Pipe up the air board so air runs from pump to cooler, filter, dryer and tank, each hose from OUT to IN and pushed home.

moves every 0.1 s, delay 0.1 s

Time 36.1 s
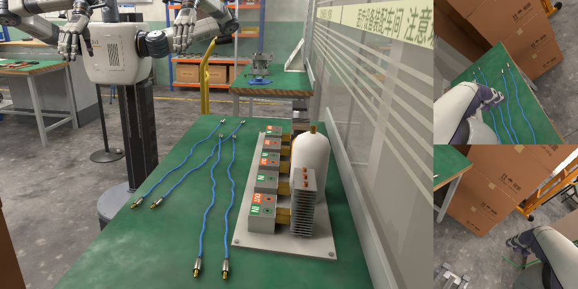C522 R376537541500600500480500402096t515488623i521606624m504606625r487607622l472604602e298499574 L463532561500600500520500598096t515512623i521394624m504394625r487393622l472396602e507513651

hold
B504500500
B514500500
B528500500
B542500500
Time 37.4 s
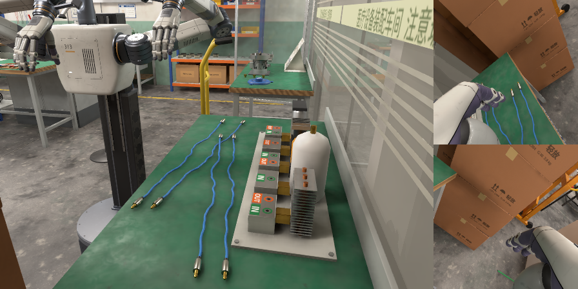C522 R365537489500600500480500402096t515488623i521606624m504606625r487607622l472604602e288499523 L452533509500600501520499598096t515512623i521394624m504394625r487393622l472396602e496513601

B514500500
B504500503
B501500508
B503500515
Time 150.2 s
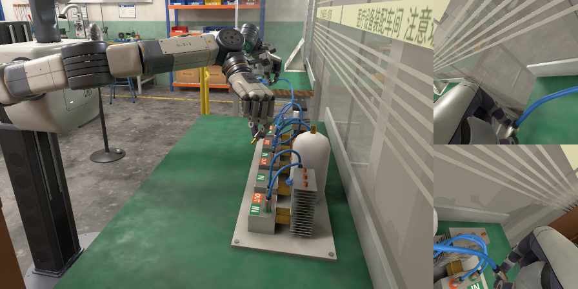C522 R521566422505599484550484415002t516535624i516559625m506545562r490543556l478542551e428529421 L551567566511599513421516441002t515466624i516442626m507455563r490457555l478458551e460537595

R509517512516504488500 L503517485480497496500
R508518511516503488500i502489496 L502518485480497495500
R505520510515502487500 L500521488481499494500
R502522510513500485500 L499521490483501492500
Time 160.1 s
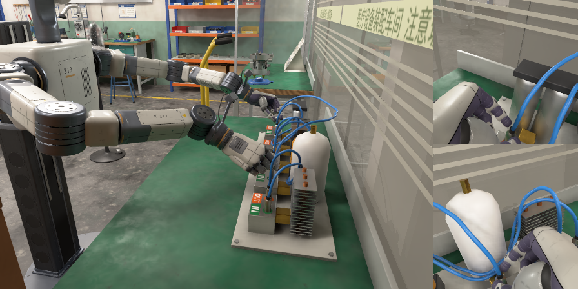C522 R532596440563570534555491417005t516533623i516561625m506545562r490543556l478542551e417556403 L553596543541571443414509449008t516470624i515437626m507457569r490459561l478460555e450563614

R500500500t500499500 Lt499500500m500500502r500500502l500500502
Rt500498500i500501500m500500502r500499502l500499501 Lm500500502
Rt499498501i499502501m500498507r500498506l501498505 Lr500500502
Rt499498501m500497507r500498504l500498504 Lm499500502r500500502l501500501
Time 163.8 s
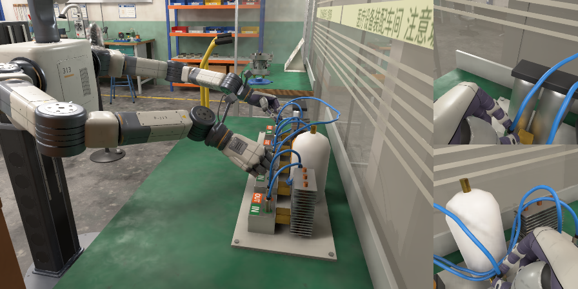C522 R532596440564570534555490417000t517535624i516558626m507544567r491541560l479540554e417557404 L554596542542570442414510449000t517464624i517443626m507455563r490458556l478458551e450564613

R501502500t500497500i500503500
Rt500496499i500503499
R502501500t500497500
Rt500499500
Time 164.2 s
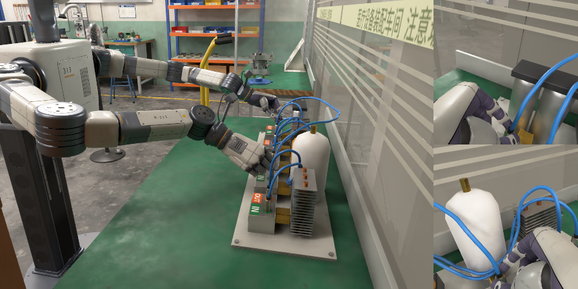C522 R532596440563570533555491417005t517532624i516561625m507544567r491541560l479540554e417557403 L554596542542570442414510449000t517464624i517443626m507455563r490458556l478458551e450564613

Ri500502500m500500502r500500501l500500501
Rt499499500i499502500m500499503r500500502l500499502
R501500500t498499500m500500505r500500504l500498503
Rm500500505r500500504l500498503
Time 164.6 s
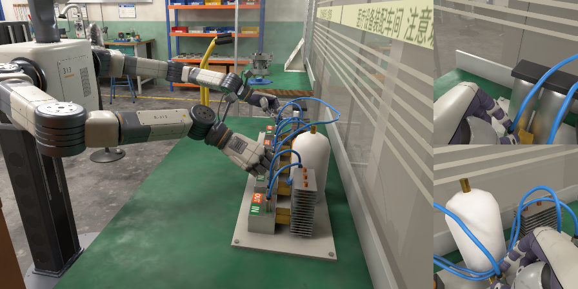C522 R532596440563570533555491417007t517531624i516563625m507543569r491541561l479540555e417556403 L554596542542570442414510449000t517464624i517443626m507455563r490458556l478458551e450564613

R502500500m500500502r499500504
R502500500501500501500m500500502l500500502
hold
hold
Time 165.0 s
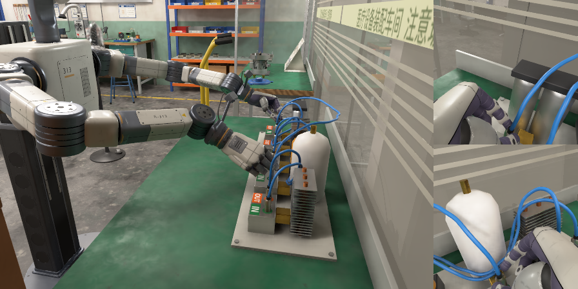C522 R532595440563570534555491417008t516531624i515563625m507543573r490540565l479538558e417556403 L554596542542570442414510449000t517464624i517443625m507455563r490458556l478458551e450564613

Rl500501501
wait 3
R502502500
R503503501
R503504501
hold
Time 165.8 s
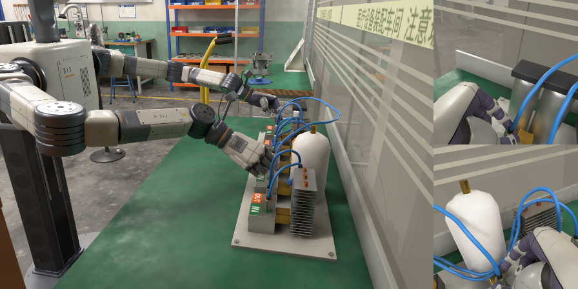C522 R532595440562570534555492417008t516531624i515563625m507543574r490541566l478539559e417556403 L554596542542570442414510449000t517464624i517443626m507455563r490458556l478458551e450564613

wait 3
R503501500
hold
R504501500
hold
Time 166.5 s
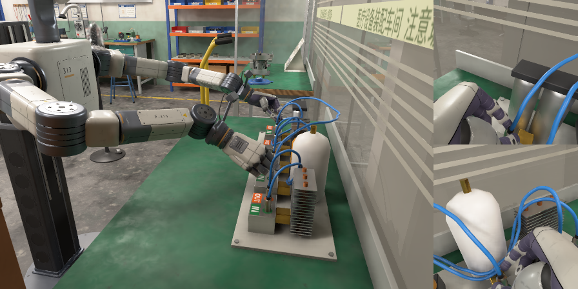C522 R532596440562570534555492417008t516531624i515563625m507543574r490541566l478539559e418556404 L554596542542570442414510449000t518464624i517443625m507455563r490458556l478458551e450564613

Rt499504500i500497500
hold
hold
Rt500499500i500497500
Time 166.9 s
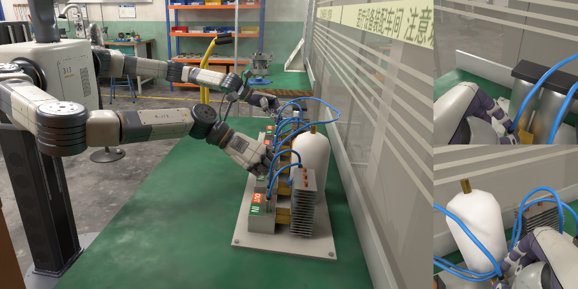C522 R533596440562570534555492417004t515533624i516561625m507543574r490541566l478539559e418556404 L554596542542570442414510449000t518464624i517443626m507455563r490458556l478458551e450564613

Ri500497500
Ri500497500
Ri500496500
hold
Rt500503499i500498499
Rt501507498i501496498m500500498r500500498l501500498
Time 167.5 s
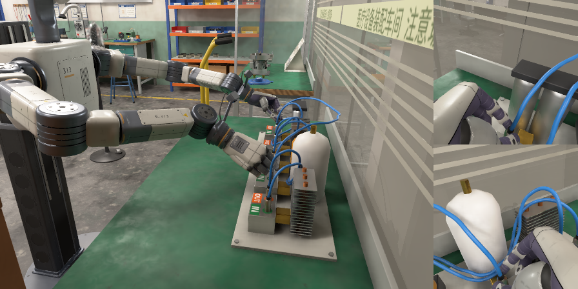C522 R533596440562570534555492417003t515532624i516557626m507543574r490541566l478539559e418556404 L554596542542570442414510449000t517464624i517443626m507455563r490458556l478458551e450564613

R502504500t501505499i501497499m500500497r500500497
R502506500t500504499m500500497l501500497
R502509500i500496499m500500497r500500497
R502512500t499504499i500495498m500500497r500500497l500500498
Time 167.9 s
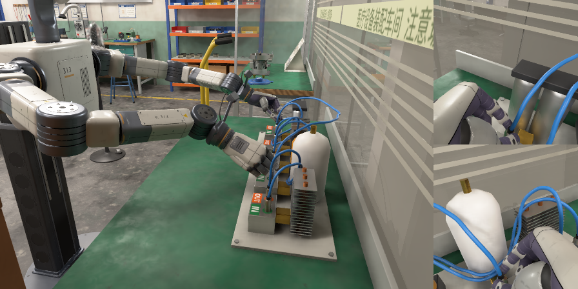C522 R533596440563570534555492417001t516534624i517557625m507543571r490540563l479539557e418557404 L554596542542570442414510449000t517464624i517443626m507455563r490458556l478458551e450564613

R502513500t499505499i501493498m500500497l500501498
Rt498507498i501493497m500500497r500500497l501501498
Rt498508498i501492497m500500497l501501498
Rt498509498i501491497m500500497r500501497l500501498
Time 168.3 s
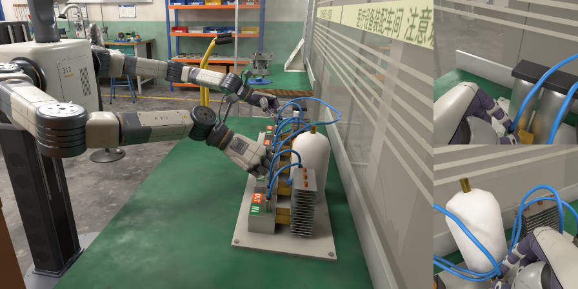C522 R533596440563569534555491417001t517534624i516557625m507544567r490540560l479540554e418557404 L554596543542570442414510449000t518464624i517443626m507455563r490458556l478458551e450564613

Rm500500497l500501498
R502512500t498512496i502487495m500501498r500501498 Lt499486495i502515494m500500501
R502515499t499521492i504478490r500501499 L502513500t500476491i503524489l501501501
R502518499t500527488i505472485r500501499e500502501 L502516500t501470487i505530485l501500500
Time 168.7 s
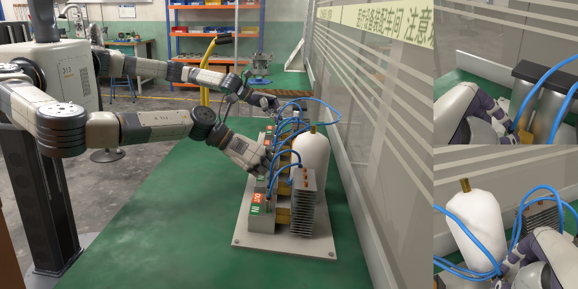C522 R533596440563569534555491417000t517535624i516556625m507544564r490542557l479541552e418558404 L554596543542570442414510449000t518463624i518443625m507455563r490458556l478458551e450564613

R502521499r500501499 L502520500t501470486i504530484
R503524500t501528487i505473486m500500499r500501499l500501499 L502523500
R503526500 L503524500m500500499
R503526500 L503525500
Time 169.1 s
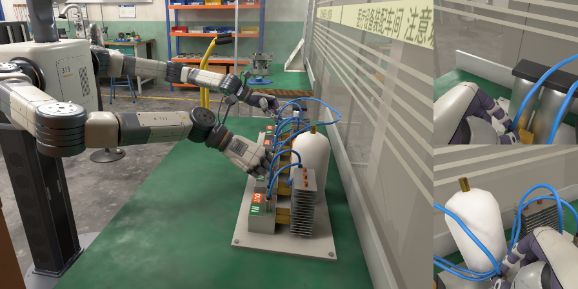C522 R533597440564568534555490417000t519536623i518556625m507545563r490543557l478542551e418558404 L553597543543569442414511449000t519462624i517443626m507455563r490458556l479458551e450565612

R503526500
hold
hold
R504527500 L504527500
R504528500 L504529499
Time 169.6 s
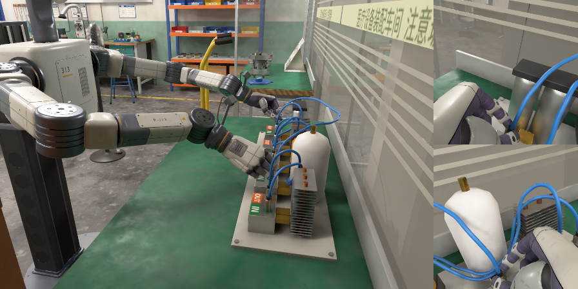C522 R533597440565568534555490417000t520537623i518557625m507545563r490543556l478542551e418558404 L553597543543568441415511449000t519461624i518443626m507455563r490458556l479458551e450566612

R504529500 L504530499
L504531499
hold
hold
hold
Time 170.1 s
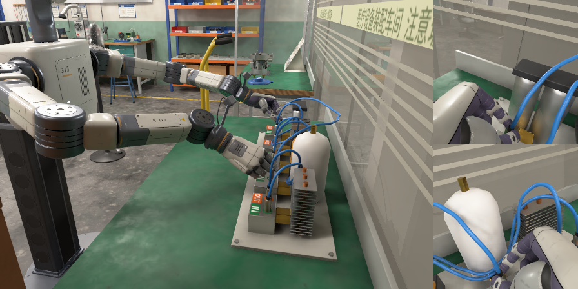C522 R532597440565568534555490417000t520537623i518557625m507545563r490543556l478542551e418558404 L553597543544568441415511449000t520461623i518443626m507455563r490458556l479458551e450566612

R505531500t499529486i504470484 L504532500t500470485i505533482r499499499
R505533500i504469483 L504533499t500469484i505534481
R505534500t499530486 L504534499
R505534501 L505535499
R505534501
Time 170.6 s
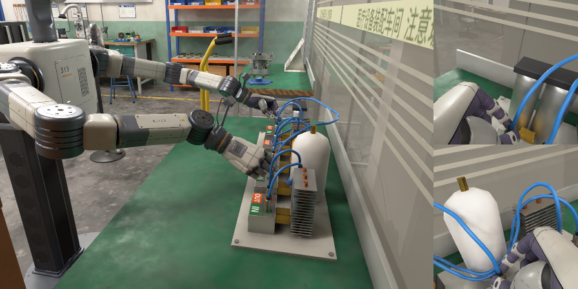C522 R532597440565567534554490417000t521537623i518557625m507545563r490543556l478542551e418559405 L553598543544568441415512449000t520461623i517443626m507455562r489457556l478458551e450567612

hold
hold
hold
hold
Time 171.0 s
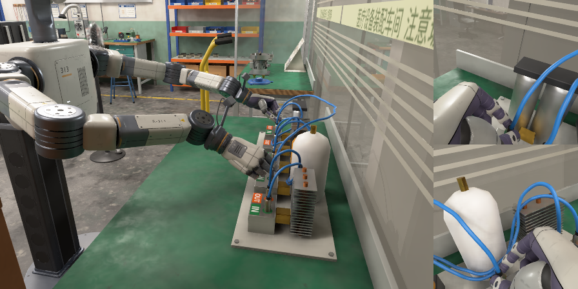C522 R532597440565567534554489417000t521537623i518557625m507545563r490543556l478542551e418559405 L553598543544568441415512449000t520461623i517443626m507455562r489457556l478458551e450567612

hold
R505535501t499532484i505466481
R505537500t499533483i505466480
hold
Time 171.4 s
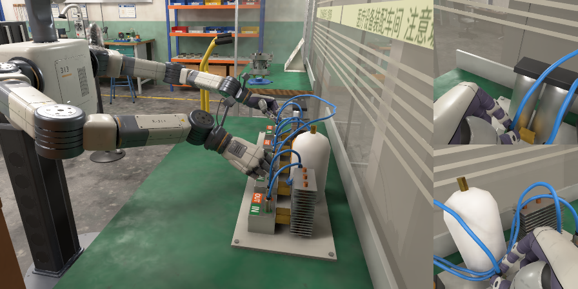C522 R532597440566567534554489417000t521537623i518557625m507545563r490543556l478542551e418559404 L553598543544568441415512449000t520461623i517443626m507455562r489457556l478458551e450567612

R506538501
hold
hold
hold
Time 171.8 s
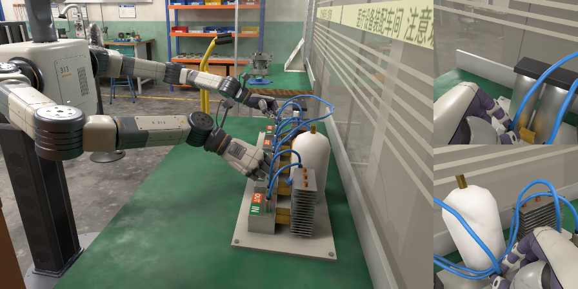C522 R532598440566567534554489417000t523537623i518556624m507545563r490543556l478542551e418560405 L553598543544568441415512449000t520461623i517443626m507455562r489457556l478458551e450567612

hold
hold
hold
hold
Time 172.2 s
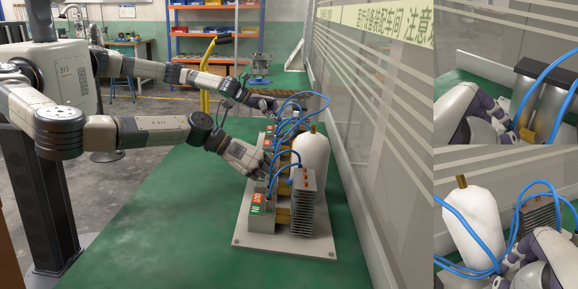C522 R532598440566567534554489417000t523537623i518556624m507545563r490543556l478542551e418560405 L553598543544568441415512449000t520461623i517443626m507455562r489457556l478458551e450567612

hold
R506532501 L506529498
R506529501 L505526498
R506523501 L505520499
R505516501 L504514499e501495501
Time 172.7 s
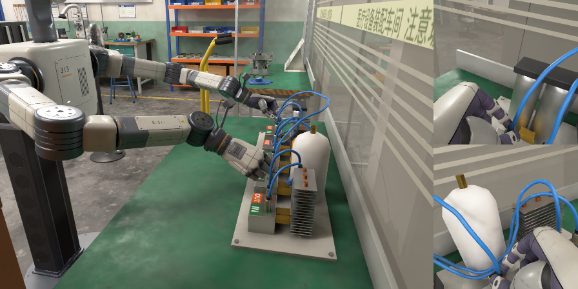C522 R532598440565568534554489417000t522537623i518556624m507545563r490543556l478542551e417560404 L553598543544568441415511449000t520461623i517443626m507455562r489457556l478458551e450567612

R504509501e501494500 L503507499
R503502501i506467481 L502500500l499500500
R502498501t498524489i504476488m500500502r500499502l500499501 L502497500t500478490i504524488m500500502r500501502l500501501
R501495501t496506498i500495498m499499507r500497504l501498505 L501495501t498497498i500505497m500501507r500501504l501501503
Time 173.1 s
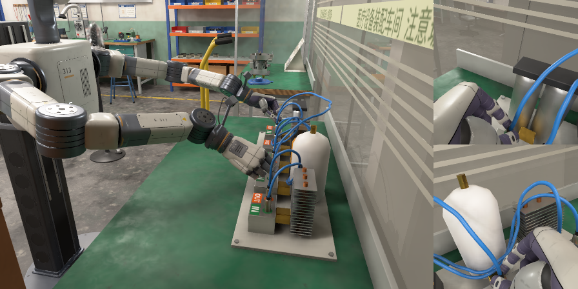C522 R532598440563570534555491417000t520537623i517555624m507545563r490543556l478542551e417557404 L553597543542570443414509449000t518461624i517444625m507455562r489457556l478458551e450564613

R501495500t496492501i499510501r500498508 L501495501t498510501i499492500m500501510r501504507l501502507
R500496500t496490501i498512501m499499509r500499507l500499504 L500495501t498511501i499489501r500502508l501502506
R498498499t498489501i499513501 L498497502t498511501i498488501m500500505r500501505
R496500498t499494501i499506501r500500502l500500502 L497499503t499505500i499495500r500499503l500501502
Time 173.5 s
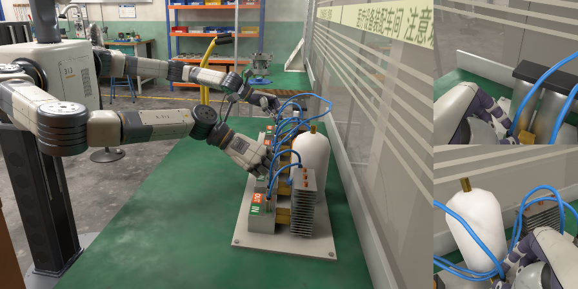C522 R533596440562570534555492417009t515530624i515564625m506543572r490540564l478540556e417556403 L553595543541571443414509449009t515471624i515436625m507456572r490460564l479461558e450563614

R492498496t500499500i500501500r500500501 L494498507t500501500m499500502l500500502
R485495494r500500501l500500502 L489495513r500500501
R475490492 L479490519
R465486491e476491477 L471486523
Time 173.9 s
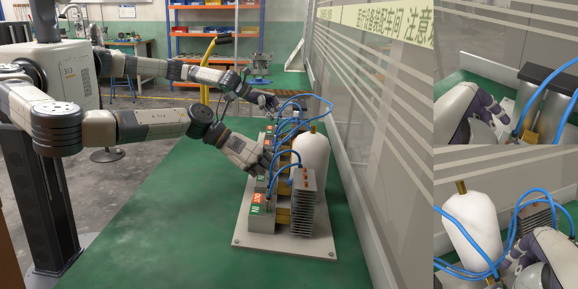C522 R529594438562570534555492417013t515527624i515567625m506543574r490540566l478540558e413555399 L550594547541571443414509449013t515473624i515433625m506456574r490460566l478461560e446562619

R457482492e469488473 L464482524
R452479493l501499501e464488472 L460479525
R449477494e464489475 L457477525
R449476495e463489477 L457476525
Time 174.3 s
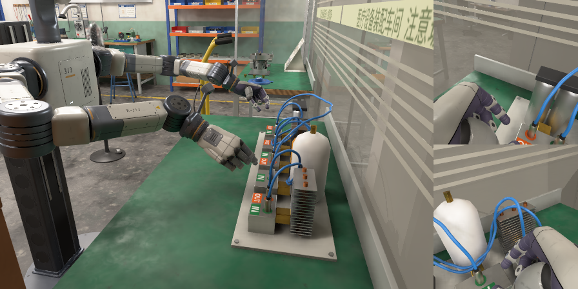C522 R512587435563570534555492417013t515527624i515567625m506543574r490540566l479539559e400550388 L536586556542571443415509449013t515473624i515433625m506456575r490460566l478461560e435557633

R454478495e466489481 L460478523
R461480496 L466480520
R472486497 L476486514
R482491498 L485491509
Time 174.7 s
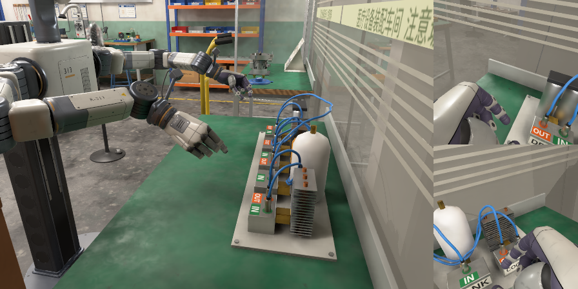C522 R496579433563570534554492417013t515527624i515567625m506543574r490540566l479539559e390547383 L522578564542571443415509449013t515473624i515433625m506456575r490460566l478461560e425553641

R492496499 L493496504
hold
R500500500
hold
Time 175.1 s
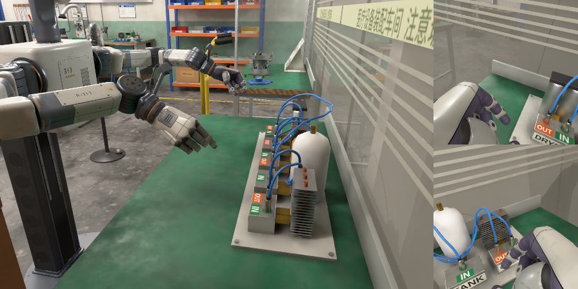C522 R491576433562570534555492417013t515527624i515567625m506543574r490540566l479539559e386546381 L518576567541571443414509449013t515473624i515433625m506456575r490460566l478461560e421552644

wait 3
R499500500
R499499500
R499499500
hold
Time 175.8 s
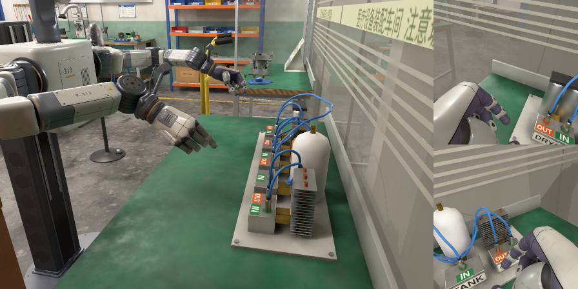C522 R491576433562570534555492417013t515527624i515567625m506543574r490540566l479539559e386546381 L518576566541571443414509449013t515473624i515433625m506456575r490460566l478461560e421552644

hold
hold
hold
hold
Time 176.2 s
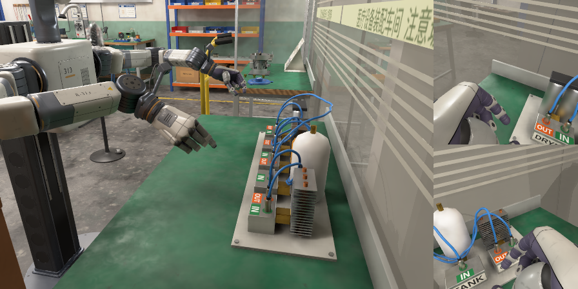C522 R491576433562570534555492417013t515527624i515567625m506543574r490540566l479539559e386546381 L518576566541571443414509449013t515473624i515433625m506456575r490460566l478461560e421552644

hold
hold
hold
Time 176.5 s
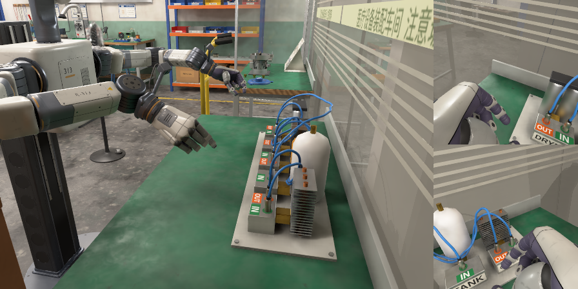C522 R491576433562570534555492417013t515527624i515567625m506543574r490540566l479539559e386546381 L518576566541571443414509449013t515473624i515433625m506456575r490460566l478461560e421552644

hold
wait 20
Li501500500
hold
Li500500501
done
